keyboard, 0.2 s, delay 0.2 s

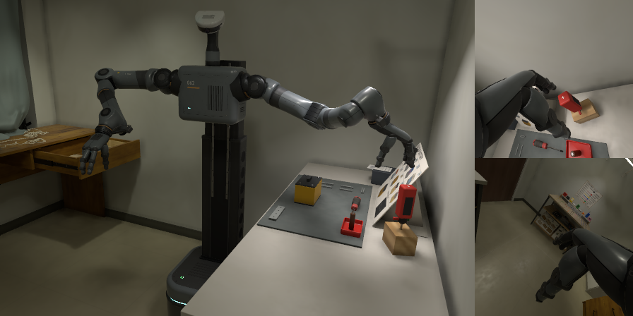R -521 422 1264, -5 99 -16, -24 -16 -96, 96, tips 17 -13 122, 29 106 123, 6 107 125, -13 40 66. L 506 305 1058, 4 100 7, -100 5 -9, 89, tips 17 7 123, 28 -97 126, 6 -100 125, -17 -100 121. Base. Camera 613, 1 28 96, 100 -3 0

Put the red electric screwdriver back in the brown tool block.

-
